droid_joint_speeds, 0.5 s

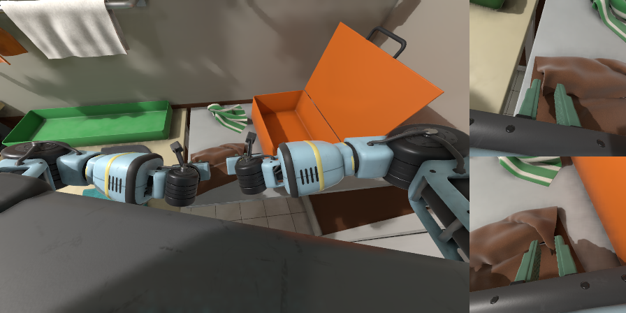R joints 104 12 -110 109 23 -76 99, 490 38 822, 69 19 -70, 28 -96 2, 22. L joints 83 43 -95 133 11 -101 105, 433 194 821, 67 20 -71, 29 -96 0, 22. Torso joints 415. Base. Head 9 57. Camera 178 11 1307, 53 9 -84, 16 -99 0

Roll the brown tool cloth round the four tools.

[0.19, -0.05, 0.23, -0.29, 0.94, 0.12, -0.52, 0.80, 0.17, 0.09, 0.37, -0.09, 0.91, 0.15, -0.25, 0.80, -0.001, 0.000, 0.000, 0.000, 0.00, 0.00]
